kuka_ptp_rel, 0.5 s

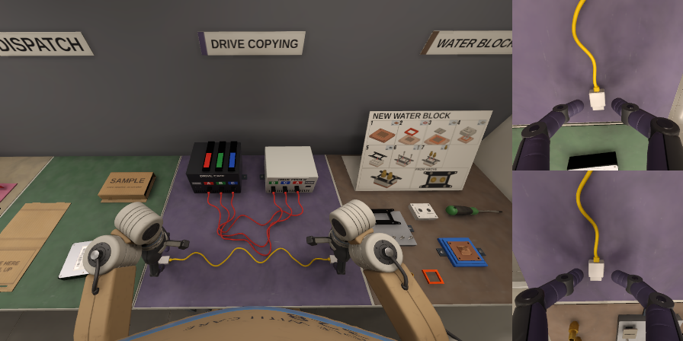R joints -2 6 -19 113 -9 -111 31, 278 -234 38, -1 -15 -99, 100 -6 0, 34, tips 0 -25 146, 0 25 146. L joints -5 -8 8 115 -44 -112 32, 273 272 39, 0 14 -99, -100 0 0, 33, tips 0 25 146, 0 -25 147. Torso joints 643. Base. Head 0 50. Camera 90 0 658, 64 0 -77, 0 -100 0

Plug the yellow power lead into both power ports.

R: PTP_REL {A1 -0.72, A2 0.73, A3 -0.63, A4 -2.53, A5 -0.20, A6 3.44, A7 0.58}
R: GRIP(34.1)
L: PTP_REL {A1 -0.15, A2 2.63, A3 -1.95, A4 -3.73, A5 0.05, A6 3.43, A7 4.98}
L: GRIP(33.6)
